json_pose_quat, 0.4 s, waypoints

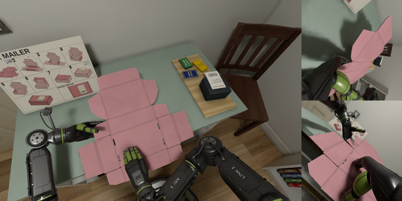R 366 83 800, 45 1 -89, 88 17 44, 96, tips 15 -12 123, 21 106 124, 4 107 125, -13 107 122, -28 104 102. L 533 151 907, -36 -93 10, -48 28 83, 96, tips 15 12 123, 21 -107 124, 4 -106 125, -13 -107 122, -28 -104 102. Base. Camera 287 24 1471, 46 -17 -87, -35 -94 0
{"right": {"position": [0.366, 0.083, 0.800], "rotation": [0.174, 0.626, 0.745, 0.150], "gripper": 0.096, "thumb": [0.015, -0.012, 0.123], "index": [0.021, 0.106, 0.124], "middle": [0.004, 0.107, 0.125], "ring": [-0.013, 0.107, 0.122], "little": [-0.028, 0.104, 0.102]}, "left": {"position": [0.533, 0.151, 0.907], "rotation": [0.739, 0.595, -0.306, 0.077], "gripper": 0.096, "thumb": [0.015, 0.012, 0.123], "index": [0.021, -0.107, 0.124], "middle": [0.004, -0.106, 0.125], "ring": [-0.013, -0.107, 0.122], "little": [-0.028, -0.104, 0.102]}, "base": [0.000, 0.000, 0.000]}

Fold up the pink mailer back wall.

{"right": {"position": [0.368, 0.082, 0.800], "rotation": [0.094, 0.638, 0.760, 0.078], "middle": [0.004, 0.107, 0.126]}, "left": {"position": [0.532, 0.147, 0.900], "rotation": [0.726, 0.569, -0.377, 0.087], "index": [0.021, -0.106, 0.124], "middle": [0.004, -0.106, 0.126]}}
